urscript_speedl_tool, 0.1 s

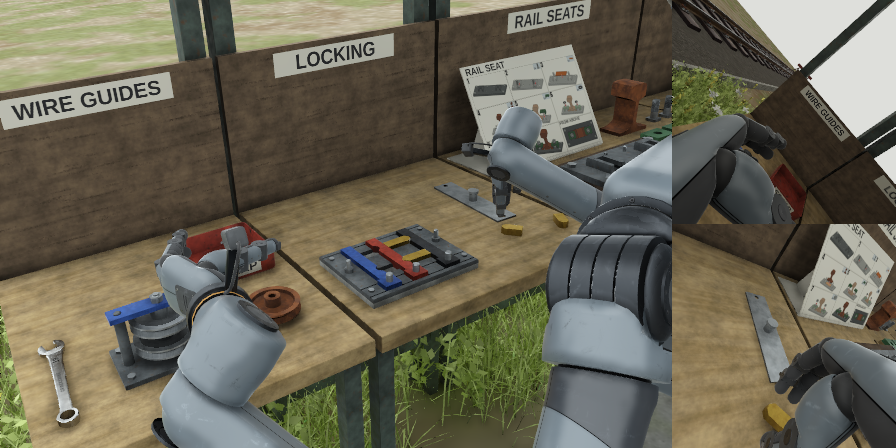R 314 578 1221, -2 100 0, 23 1 97, 40, tips 17 18 124, 26 75 125, 6 75 125, -13 40 66. L -153 356 669, 29 10 95, 96 -10 -28, 96, tips 17 13 122, 29 -106 123, 6 -107 125, -18 -107 121. Base. Camera 663, -2 44 90, 100 6 0

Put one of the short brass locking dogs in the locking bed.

speedl(in_tool([-0.079, 0.078, 0.078, -0.01, 0.02, 0.45]), a=5) # right
rq_move(148) # right
set_thumb([0.000, 0.000, 0.000]) # right
set_index([0.000, 0.000, 0.000]) # right
set_middle([0.000, 0.000, 0.000]) # right
set_ring([0.000, 0.000, 0.000]) # right
speedl(in_tool([0.000, 0.000, 0.000, 0.00, 0.00, 0.00]), a=5) # left
rq_move(0) # left
set_thumb([0.000, 0.000, 0.000]) # left
set_index([0.000, 0.000, 0.000]) # left
set_middle([0.000, 0.000, 0.000]) # left
set_ring([0.000, 0.000, 0.000]) # left
set_base([0.000, 0.000, 0.00])
